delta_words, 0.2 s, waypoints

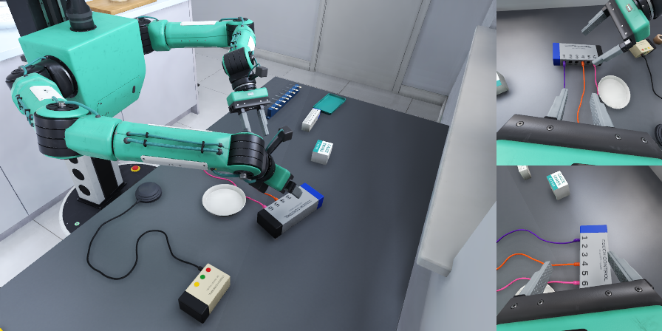R 96 570 612, 43 78 45, 75 -3 -66, 99. L 40 530 775, 28 70 -66, -89 -6 -44, 40. Camera 672, 2 64 77, 100 -3 0

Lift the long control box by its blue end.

R right 45 down 13 away 9 tipaway 2 cw 6 L left 5 up 3 near 18 tipnear 4 cw 5 tipright 4 close 6
